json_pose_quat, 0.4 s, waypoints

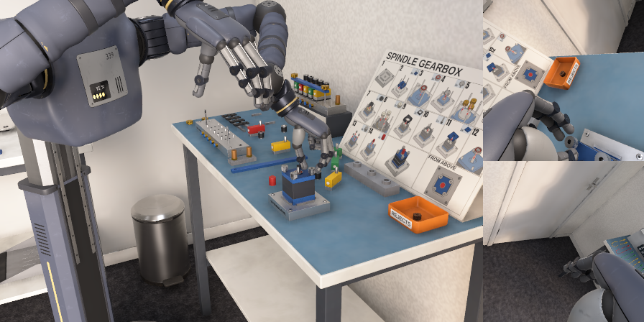R 559 -182 384, 0 0 -100, 100 0 0, 96, tips 15 -12 123, 21 106 124, 4 106 125, -13 107 122, -28 104 102. L 532 200 113, -1 -1 -100, -98 -22 1, 16, tips 15 -31 125, 24 -63 125, 6 -62 126, -10 -41 64, -21 -40 59. Base. Camera 939 -806 575, -47 80 -38, 87 49 -5
{"right": {"position": [0.559, -0.182, 0.384], "rotation": [0.000, 0.707, 0.707, 0.000], "gripper": 0.096, "thumb": [0.015, -0.012, 0.123], "index": [0.021, 0.106, 0.124], "middle": [0.004, 0.106, 0.125], "ring": [-0.013, 0.107, 0.122], "little": [-0.028, 0.104, 0.102]}, "left": {"position": [0.532, 0.200, 0.113], "rotation": [0.004, 0.780, -0.626, -0.001], "gripper": 0.016, "thumb": [0.015, -0.031, 0.125], "index": [0.024, -0.063, 0.125], "middle": [0.006, -0.062, 0.126], "ring": [-0.010, -0.041, 0.064], "little": [-0.021, -0.040, 0.059]}, "base": [0.000, 0.000, 0.000]}

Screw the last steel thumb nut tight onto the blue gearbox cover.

{"right": {"position": [0.559, -0.183, 0.383]}, "left": {"position": [0.532, 0.199, 0.111], "rotation": [0.001, 0.973, -0.233, -0.004], "index": [0.024, -0.062, 0.125], "ring": [-0.010, -0.040, 0.065], "little": [-0.021, -0.039, 0.060]}}
